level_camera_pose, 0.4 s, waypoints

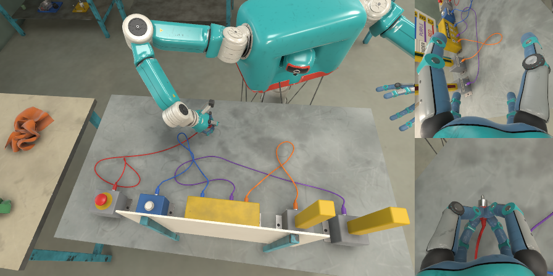R -33 791 499, 53 79 29, -14 42 -89, 5, tips 0 -5 116, 5 0 115, 0 14 120, -15 0 121. L 508 592 411, -80 59 -8, -7 3 100, 126, tips 0 73 123, 73 0 123, 0 -73 123, -73 0 123. Base. Camera 860, -6 87 48, 100 7 0
R492698375553579529486542411005t500500500i500500500m500500500r500500500 L627648353420559492493503600126t500500500i500500500m500500500r500500500 B500500500

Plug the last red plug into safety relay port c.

R493687362561579505451543424000t500512491i480500484m500469474r533500473
